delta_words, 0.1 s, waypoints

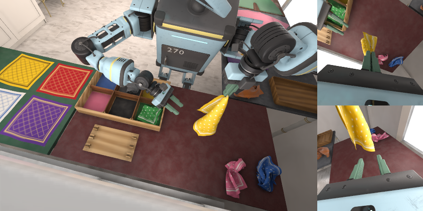R 144 584 334, 80 42 -43, -48 0 -88, 39. L 291 405 310, -1 100 1, 100 1 -1, 2. Base. Camera 793, 7 86 51, 100 -9 0

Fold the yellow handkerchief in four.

R right 15 down 3 away 3 tipaway 0 L tipaway 0 close 2 B499500500
